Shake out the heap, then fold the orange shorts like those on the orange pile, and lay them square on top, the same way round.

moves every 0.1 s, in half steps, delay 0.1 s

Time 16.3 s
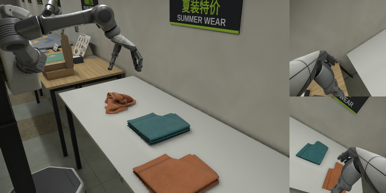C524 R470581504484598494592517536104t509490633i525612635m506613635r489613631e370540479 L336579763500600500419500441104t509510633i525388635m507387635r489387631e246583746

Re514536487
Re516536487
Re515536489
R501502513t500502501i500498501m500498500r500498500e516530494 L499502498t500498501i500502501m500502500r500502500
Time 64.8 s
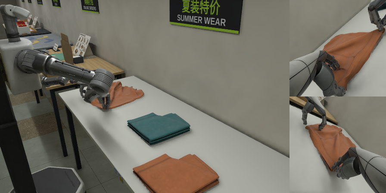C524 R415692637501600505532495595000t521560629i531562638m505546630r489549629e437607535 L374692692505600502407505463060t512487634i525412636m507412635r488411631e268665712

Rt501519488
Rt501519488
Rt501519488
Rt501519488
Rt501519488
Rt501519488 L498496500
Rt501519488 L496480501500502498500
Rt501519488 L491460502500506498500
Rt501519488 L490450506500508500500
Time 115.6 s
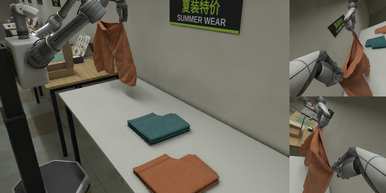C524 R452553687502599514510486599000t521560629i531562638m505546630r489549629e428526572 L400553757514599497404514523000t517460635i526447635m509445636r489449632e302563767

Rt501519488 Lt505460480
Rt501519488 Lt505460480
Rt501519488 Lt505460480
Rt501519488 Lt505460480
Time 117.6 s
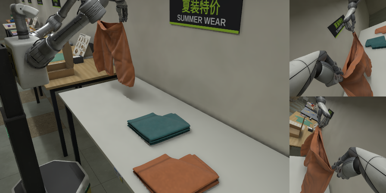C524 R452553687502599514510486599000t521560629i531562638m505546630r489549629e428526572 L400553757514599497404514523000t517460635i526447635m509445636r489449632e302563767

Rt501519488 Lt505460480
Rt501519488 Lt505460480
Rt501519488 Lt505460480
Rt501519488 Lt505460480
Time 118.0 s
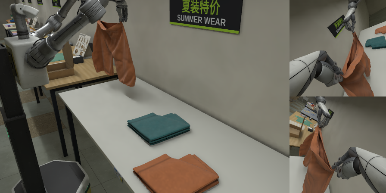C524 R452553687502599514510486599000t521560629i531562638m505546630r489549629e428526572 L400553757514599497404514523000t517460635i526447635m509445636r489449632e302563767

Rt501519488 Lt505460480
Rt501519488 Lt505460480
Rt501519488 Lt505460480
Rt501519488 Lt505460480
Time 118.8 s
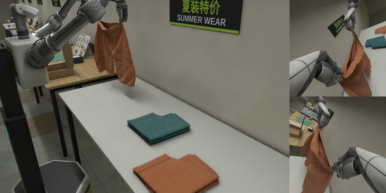C524 R452553687502599514510486599000t521560629i531562638m505546630r489549629e428526572 L400553757514599497404514523000t517460635i526447635m509445636r489449632e302563767

Rt501519488 Lt505460480
Rt501519488 Lt505460480
Rt501519488 Lt505460480
Rt501519488 Lt505460480
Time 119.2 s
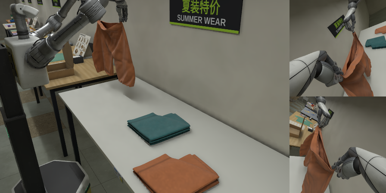C524 R452553687502599514510486599000t521560629i531562638m505546630r489549629e428526572 L400553757514599497404514523000t517460635i526447635m509445636r489449632e302563767

Rt501519488 Lt505460480
Rt501519488 Lt505460480
Rt501519488 Lt505460480
Rt501519488 Lt505460480
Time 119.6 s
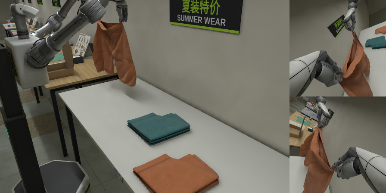C524 R452553687502599514510486599000t521560629i531562638m505546630r489549629e428526572 L400553757514599497404514523000t517460635i526447635m509445636r489449632e302563767

Rt501519488 Lt505460480
Rt501519488 Lt505460480
Rt501519488 Lt505460480
Rt501519488 Lt505460480
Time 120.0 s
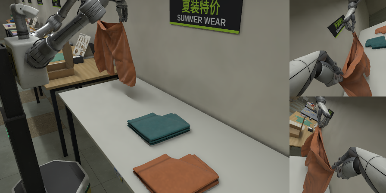C524 R452553687502599514510486599000t521560629i531562638m505546630r489549629e428526572 L400553757514599497404514523000t517460635i526447635m509445636r489449632e302563767

Rt501519488 Lt505460480
Rt501519488 Lt505460480
Rt501519488 Lt505460480
Rt501519488 Lt505460480
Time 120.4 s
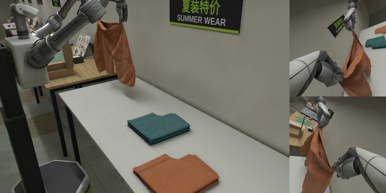C524 R452553687502599514510486599000t521560629i531562638m505546630r489549629e428526572 L400553757514599497404514523000t517460635i526447635m509445636r489449632e302563767

Rt501519488 Lt505460480
Rt501519488 Lt505460480
Rt501519488 Lt505460480
Rt501519488 Lt505460480
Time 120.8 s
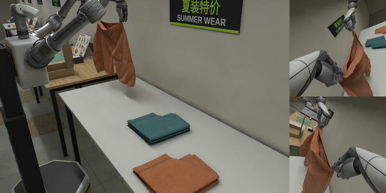C524 R452553687502599514510486599000t521560629i531562638m505546630r489549629e428526572 L400553757514599497404514523000t517460635i526447635m509445636r489449632e302563767

Rt501519488 Lt505460480
Rt501519488 Lt505460480
Rt501519488 Lt505460480
Rt501519488 Lt505460480
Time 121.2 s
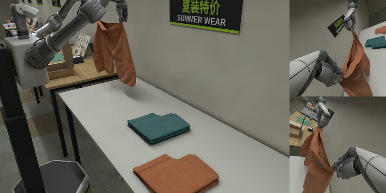C524 R452553687502599514510486599000t521560629i531562638m505546630r489549629e428526572 L400553757514599497404514523000t517460635i526447635m509445636r489449632e302563767

Rt501519488 Lt505460480
Rt501519488 Lt505460480
Rt501519488 Lt505460480
Rt501519488 Lt505460480
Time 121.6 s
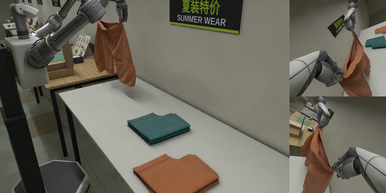C524 R452553687502599514510486599000t521560629i531562638m505546630r489549629e428526572 L400553757514599497404514523000t517460635i526447635m509445636r489449632e302563767

Rt501519488 Lt505460480
Rt501519488 Lt505460480
Rt501519488 Lt505460480
Rt501519488 Lt505460480
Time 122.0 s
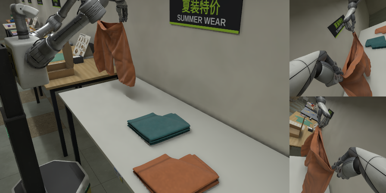C524 R452553687502599514510486599000t521560629i531562638m505546630r489549629e428526572 L400553757514599497404514523000t517460635i526447635m509445636r489449632e302563767

Rt501519488 Lt505460480
Rt501519488 Lt505460480
Rt501519488 Lt505460480
R497498495t501519488 L497498495t505460480
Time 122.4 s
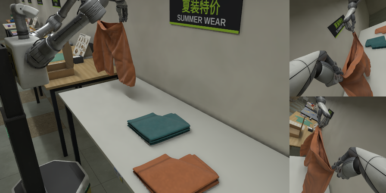C524 R452553687502599514510486599000t521560629i531562638m505546630r489549629e428526572 L400553757514599497404514523000t517460635i526447635m509445636r489449632e302563767

R481498477498500501500t501519488 L481498477501500502500t505460480
R462498453493498504500t501519488 L464498454500500508500t505460480
R449496440490498506500t501519488 L452496438498500510500t505460480
R448496437490498506500t501519488 L448496435498500510500t505460480
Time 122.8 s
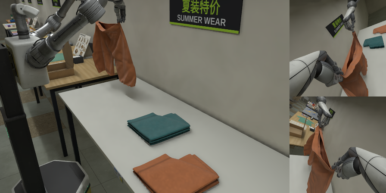C524 R446553679499600510509490599000t521560629i531562638m505546630r489549629e426526565 L394554750509599497403510523000t517460635i526447635m509445636r489449632e299562768

R451500440490498506500t501519488e487496464 L449500440497500512500t505460480
R452504444490498506500t501519488e486494465 L455502443497500514500t505460480
R454504447490498506500t501519488e488498468 L456504447497500512500t505460480
R451502448488496505500t501519488e489500470 L454502447497500512500t505460480
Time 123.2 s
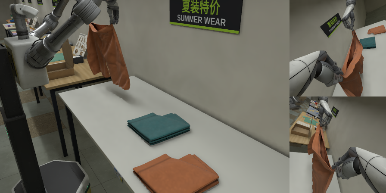C524 R437554669496600504509496600000t521560629i531562638m505546630r489549629e424525558 L385554739503600495403504523000t517460635i526447635m509445636r489449632e295561768

R451502448488496507500t501519488e490500473 L449504448497502512500t505460480
R449504450490498508500t501519488 L449502450497502512500t505460480
R448506454490498506500t501519488 L450504452497500512500t505460480
R449506456490498506500t501519488 L450506454497500512500t505460480
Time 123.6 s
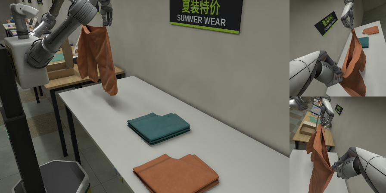C524 R427555658492600497507503600000t521560629i531562638m505546630r489549629e421526550 L375555728495600494403497524000t517460635i526447635m509445637r489449632e291559768

R450508460490498508500t501519488 L451510459495500513500t505460480
R450512462489498510500t501519488 L450512462493502513500t505460480
R450520462489496512500t501519488e492502483 L449520464491502512500t505460480
R450526462490496514500t501519488e492504482 L449528464490502514500t505460480
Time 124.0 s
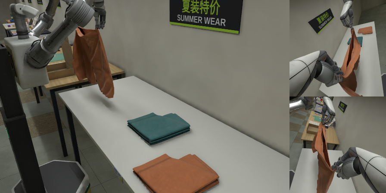C524 R415559648486598489505512599000t521560629i531562638m505546630r489549629e419527543 L363559719486598489404489524000t517460635i526447635m509445637r489449632e285557768

R449534464490498514500t501519488 L450534462490502514500t505460480
R451538465490498514500t501519488 L451538465490504514500t505460480
R453544465490496514500t501519488 L453546465488504514500t505460480
R457546466492496515500t501519488 L455546468489502512500t505460480
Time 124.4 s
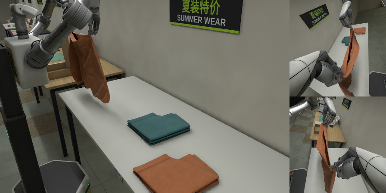C524 R405566642477596483502518598000t521560629i531562638m505546630r489549629e418529539 L354566712478596484405483527000t517460635i526447635m509445637r489449632e280559769

R471532478496498509500t501519488 L469532478494502509500t505460480
R486512488497500503500t501519488 L486512490t505460480
Rt501519488 L497500497t505460480
Rt501519488 Lt505460480
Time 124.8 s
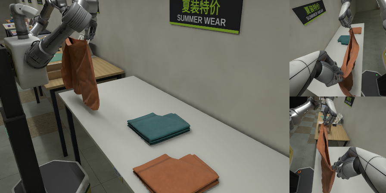C524 R400572638473594480500521598000t521560629i531562638m505546630r489549629e417531536 L348572708473594481407479529000t517459635i526447635m509445637r489449632e275561769

Rt501519488 Lt505460480
Rt501519488 Lt505460480
R496496499t501519488 Lt505460480
R498496500t501519488 Lt505460480
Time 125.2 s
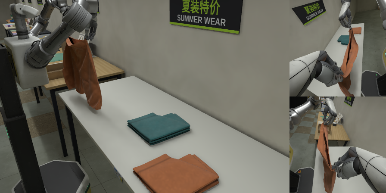C524 R400572638473594480500521598000t521560629i531562638m505546630r489549629e418531536 L349572708473594481407479529000t517459635i526447635m509445637r489449632e275561769

Rt501519488 Lt505460480
Rt501519488 Lt505460480
Rt501519488 Lt505460480
Rt501519488 Lt505460480
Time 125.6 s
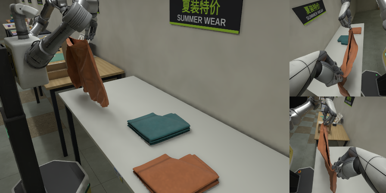C524 R400572638473594480500521598000t521560629i531562638m505546630r489549629e418531536 L349572708473594481407479529000t517459635i526447635m509445637r489449632e275561769

Rt501519488 Lt505460480
R500504500t501519488 L500504500500500502500t505460480
R509530506499500504500t501519488 L509530506497500503500t505460480
R519556513496500507500t501519488 L519554513495500505500t505460480
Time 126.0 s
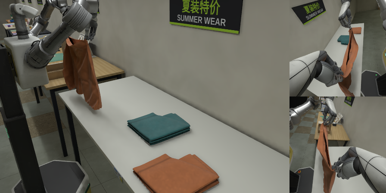C524 R401573638473594480500521598000t521560629i531562638m505546630r489549629e418531537 L349573708472594480407478529000t517459635i526447635m509445637r489449632e275562769

R526566519494500507500t501519488e522508526 L526566519494500507500t505460480e506534508
R528564521495500505500t501519488e520504528 L528566521497498505500t505460480
R526560521498502501500t501519488 L526562521500496502500t505460480
R524558519500504498500t501519488 L524558519502496500500t505460480
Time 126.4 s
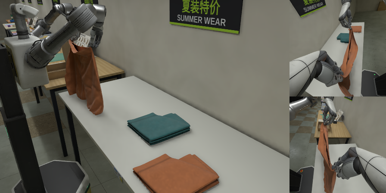C524 R407587643468591476499525597000t521560629i531562638m505546630r489549629e422533541 L355587713468592476408475529000t517459635i526447635m509445637r489449632e276568771

R526556519501506494500t501519488 L526554519505494497500t505460480
R532556521504508493500t501519488 L529556522507492496500t505460480
R533556523504508493500t501519488 L533554525507492496500t505460480
R533554523502508492500t501519488 L535554525507492496500t505460480
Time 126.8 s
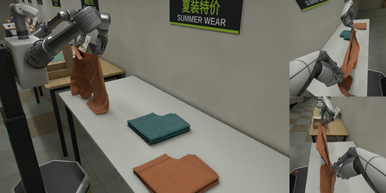C524 R414601648470593478505524597000t521560629i531562638m505546630r489549629e427537547 L362601718471593478406476524000t517459635i526447635m509445637r489449632e278577772

R535554525502508492500t501519488e517508531 L537554526507492496500t505460480
R536552528502508492500t501519488 L536552528507492496500t505460480
R538550528504508493500t501519488 L536550528507492496500t505461480
R538550528504508493500t501519488 L536550528507492496500t505461480
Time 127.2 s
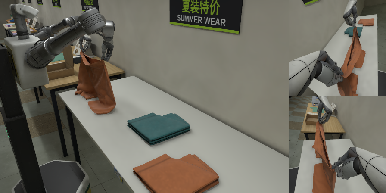C524 R421611654472594480511524597000t521560629i531562638m505546630r489549629e430538552 L369611724473594480404477518000t517459635i526447635m509445637r489449632e280582772

R541550527502508492500t501519488 L538550528505492495500t505460480
R540550529502508492500t501519488 L540550529505492495500t505460480
R540550531504508493500t501519488e519516540 L542550531507492496500t505460480
R542548531504508493500t501519488 L542550531507492496500t505460480
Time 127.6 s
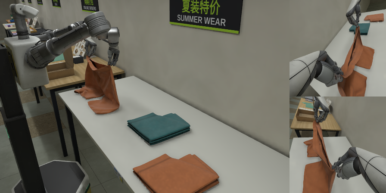C524 R431624661475595483518522596000t521560629i531562638m505546630r489549629e435543561 L379624731477596482403478511000t517459635i526447635m509445637r489449632e285591772

R542548529502508492500t501519488 L542548531507492496500t505460480
R542548529502508492500t501519488 L542548531507492496500t505460480
R542548529504508493500t501519488 L542548531507492496500t505460480m496514492
R542548529504508493500t501519488 L542548531507492496500t505460480
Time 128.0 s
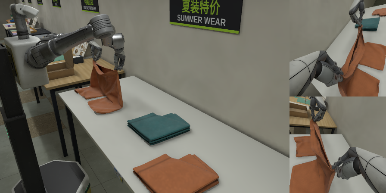C524 R441635668478596485524520595000t521560629i531562638m505546630r489549629e439548568 L389635738480597485402480505000t517459635i526447635m509445637r489449632e290598771

R542548531502508492500t501519488 L542546531507492496500t505461480
R542546531502508490500t501519488e513526545 L540546529508492494500t505461480
R540546531504508491500t501519488e512528542 L540548531508492494500t505461480
R540548529504508491500t501519488e512534540 L540548531506490493500t505461480
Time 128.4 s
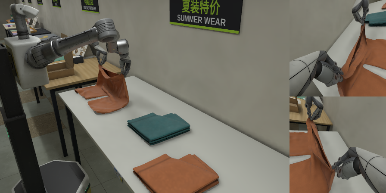C524 R450645675482598487530518594000t521560629i531562638m505546630r489549629e441554577 L398646745483598488402483499000t517459635i526447635m507445636r489449632e295604769

R540548529504510491500t501519488 L540548529506490493500t505461480
R540548529504512491500t501519488 L540548529508488494500t505461480
R540548529506512491500t501519488 L540548529508488494500t505461480
R542548529506512491500t501519488 L540548531508488494500t505461480
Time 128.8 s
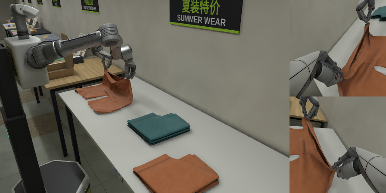C524 R459656681487599490538514592000t521560629i531562638m505546630r489549629e444562584 L407657751487599490401486491000t517459635i526447635m507445636r489449632e300611767

R542548529506512491500t501519488 L542546531508488492500t505461480
R542548531504512491500t501519488 L542546531508488492500t505461480
R542548531504512491500t501519488 L540548531506488493500t505461480
R542546531506512491500t501519488 L542546531506488493500t505461480
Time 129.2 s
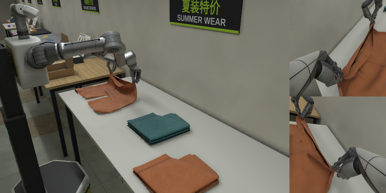C524 R467666687491599493545510589000t521560629i531562638m505546630r489549629e445570589 L415666757491599493402490483000t517459635i526447635m507445636r489449632e305616764

R542544531506512491500t501519488e500556541 L541546533508488492500t505461480
R544544532506510491500t501519488 L542544531508488492500t505461480
R544542532504510491500t501519488 L541544533508488492500t505461480
R544542532504512491500t501519489 L543542534508488494500t505461480
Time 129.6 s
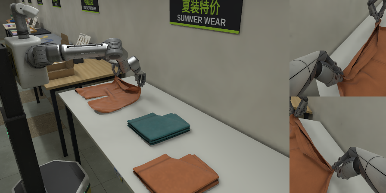C524 R476677694495600497552505585000t521560629i531562638m505546630r489549629e445581596 L424676764496600496403495475000t517459635i526447635m507446636r489449632e312622759

R545540532506514491500t501519489 L545540534508488494500t505461480
R547538533506514491500t501519488 L547538533506488491500t505461480
R547536535506514491500t501519488 L547536535506484491500t505461480
R549536535504516493500t501519488 L546534537506482493500t505461480
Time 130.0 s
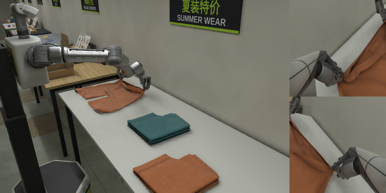C524 R487687702500600500560500580000t521560629i531562638m505546630r489549629e442596607 L436687773501600500406501465000t517459635i526447635m507446636r489449632e324628751

R550534538504518493500t501519488 L548534537506482493500t505461480
R547528535506518493500t501519488 L545528534506484493500t505461480
R528514520t501519488 L526514519505490495500t505461480
Rt501519488 L509500506t505461480
